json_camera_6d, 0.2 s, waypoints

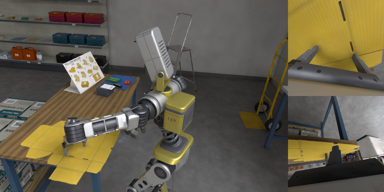R -147 276 1326, -64 77 3, 48 43 -77, 0. L -414 319 1295, -12 82 56, -74 30 -60, 110. Base. Camera 1723, 3 -88 -48
{"right": {"position": [-0.147, 0.276, 1.326], "rotation": [0.602, 0.476, 0.641, 0.475, 0.432, -0.766], "gripper": 0.000}, "left": {"position": [-0.414, 0.319, 1.295], "rotation": [0.665, 0.480, -0.572, -0.738, 0.304, -0.602], "gripper": 0.110}, "base": [0.000, 0.000, 0.000]}

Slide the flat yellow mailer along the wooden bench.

{"right": {"position": [-0.153, 0.279, 1.329], "rotation": [0.658, 0.415, 0.629, 0.468, 0.430, -0.772], "gripper": 0.000}, "left": {"position": [-0.410, 0.333, 1.294], "rotation": [0.672, 0.465, -0.577, -0.733, 0.306, -0.607], "gripper": 0.110}, "base": [0.000, 0.000, 0.000]}
